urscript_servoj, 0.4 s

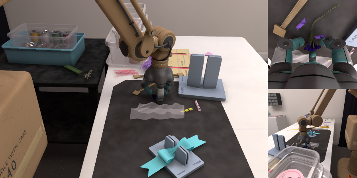R joints -35 69 147 0 90 60, 538 361 28, 0 0 -100, 91 -41 0, 47, tips 0 -34 119, 29 17 119, -30 17 119. Torso joints 143. Camera 477 -433 558, -3 84 -54, 100 4 0
servoj([-0.6182, 1.2084, 2.5654, -0.0017, 1.5716, 1.0459])
rq_move(164)
set_thumb([0.000, -0.034, 0.119])
set_index([0.029, 0.017, 0.119])
set_middle([-0.030, 0.017, 0.119])
set_torso([0.143])

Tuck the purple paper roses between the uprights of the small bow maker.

servoj([-0.6181, 1.2098, 2.5653, -0.0016, 1.5718, 1.0457])
rq_move(181)
set_thumb([0.000, -0.030, 0.119])
set_index([0.025, 0.015, 0.119])
set_middle([-0.026, 0.015, 0.119])
